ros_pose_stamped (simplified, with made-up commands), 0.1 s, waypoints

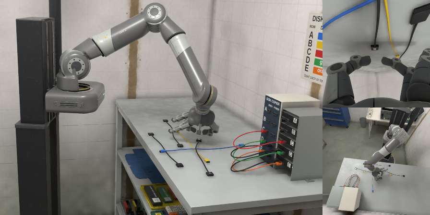R 602 68 46, 2 63 -77, -98 17 11, 26, tips 0 -26 158, 30 123 159, 0 24 160, -30 123 158. Base. Camera 431 -1663 613, 0 97 -26, 100 1 5
pose: {position: {x: 0.6024, y: 0.0683, z: 0.0456}, orientation: {x: -0.593, y: 0.732, z: 0.253, w: 0.221}}
gripper: {position: 0.0262}
thumb: {thumb_x: 0.0000, thumb_y: -0.0258, thumb_z: 0.1578}
index: {index_x: 0.0303, index_y: 0.1229, index_z: 0.1587}
middle: {middle_x: 0.0000, middle_y: 0.0237, middle_z: 0.1604}
ring: {ring_x: -0.0303, ring_y: 0.1231, ring_z: 0.1585}
base: {forward: 0.0000, left: 0.0000, turn_left: 0.000}

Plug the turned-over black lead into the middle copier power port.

pose: {position: {x: 0.6024, y: 0.0674, z: 0.0435}, orientation: {x: -0.589, y: 0.728, z: 0.264, w: 0.230}}
gripper: {position: 0.0259}
thumb: {thumb_x: 0.0000, thumb_y: -0.0259, thumb_z: 0.1579}
index: {index_x: 0.0303, index_y: 0.1252, index_z: 0.1567}
middle: {middle_x: 0.0000, middle_y: 0.0237, middle_z: 0.1603}
ring: {ring_x: -0.0303, ring_y: 0.1247, ring_z: 0.1575}
base: {forward: 0.0002, left: 0.0000, turn_left: 0.001}
